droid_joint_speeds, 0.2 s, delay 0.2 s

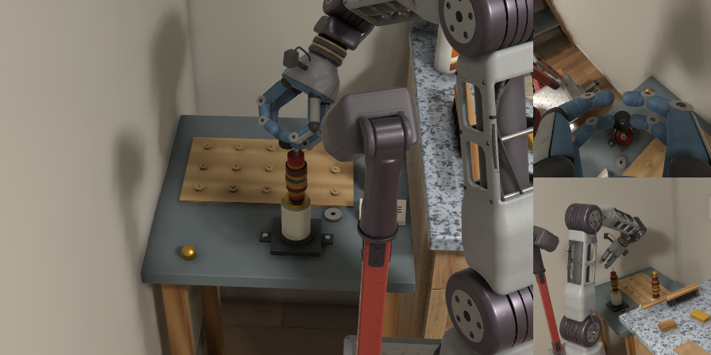R joints -29 11 110 42 81 -37, 582 335 243, -54 45 -71, 64 77 0, 9, tips 18 -17 128, 18 8 128, -18 18 131, -18 -18 131. Torso joints 299. Camera -563 249 1118, 77 7 -64, 8 -100 -2

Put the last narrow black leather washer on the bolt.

[0.10, 0.05, -0.06, -0.04, 0.07, -0.05, 0.93, 0.000, 0.000, 0.000, 0.000, 0.000, 0.000, 0.000, 0.000, 0.000, 0.000, 0.000, 0.000, 0.000]
